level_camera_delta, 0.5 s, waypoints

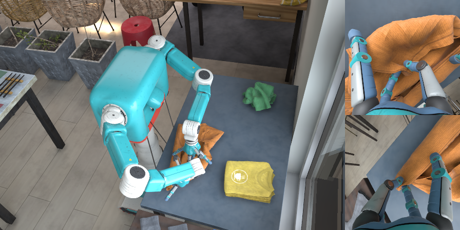R -156 1329 773, -54 82 19, 78 57 -26, 0, tips 0 -6 125, 75 0 122, 0 5 128, -85 0 117. L -60 1347 907, -6 99 -14, -33 -15 -93, 12, tips 0 12 123, 93 0 112, 0 -14 124, -96 0 108. Base. Camera 1369, -9 74 67, 99 12 0

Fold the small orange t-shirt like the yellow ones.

R500501500t500535468i500500500m500449448r500500500 L502500504500500500488t500491499i503500498m500512500r500500500 B500500500
